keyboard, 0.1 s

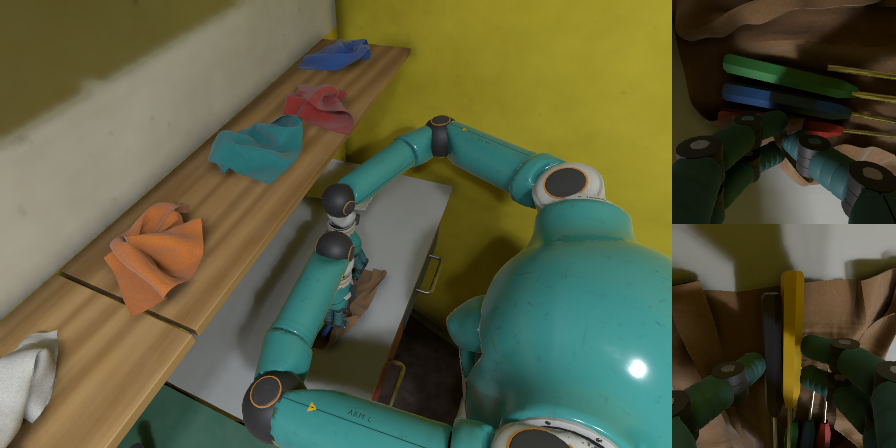R -35 799 619, 0 100 -2, 92 -1 -40, 22, tips 0 -21 145, 12 18 146, -12 17 146. L -50 807 490, -2 100 -2, 37 3 93, 0, tips 0 7 147, 12 -6 148, -12 -6 147. Base. Camera 1659, -5 71 70, 100 7 0

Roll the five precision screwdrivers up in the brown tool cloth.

R> x15 L> w1
